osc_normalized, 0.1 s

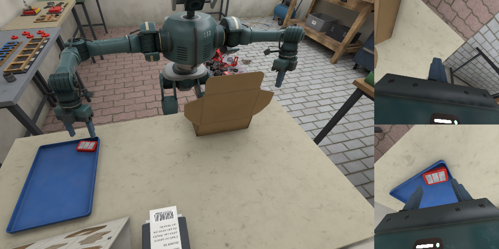R 457 -526 79, 20 -7 -98, 29 96 -1, 71. L 387 338 140, 17 0 -98, -41 91 -7, 0. Base. Camera 983 -228 618, -66 15 -73, 21 98 1

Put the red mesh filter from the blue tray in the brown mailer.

[0.020, -0.007, -0.070, -0.008, -0.002, 0.026, 0.09, 0.000, 0.000, 0.000, 0.000, 0.000, 0.000, 0.99, 0.000, 0.000, 0.000]
